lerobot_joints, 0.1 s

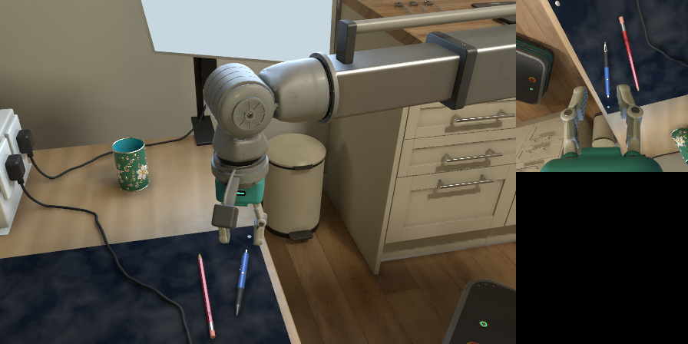R joints -53 151 151 0 -90 115, 522 622 906, 0 0 -100, 89 46 0, 33. Torso joints 601. Camera 226 1038 1329, 46 -71 -54, -84 -55 0
{"j1.pos": -52.9, "j2.pos": 150.7, "j3.pos": 150.7, "j4.pos": -0.2, "j5.pos": -90.2, "j6.pos": 115.4, "grip.pos": 47, "t1.pos": 601.0}

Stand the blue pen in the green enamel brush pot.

{"j1.pos": -52.9, "j2.pos": 150.7, "j3.pos": 150.7, "j4.pos": -0.1, "j5.pos": -90.2, "j6.pos": 115.4, "grip.pos": 47, "t1.pos": 573.0}
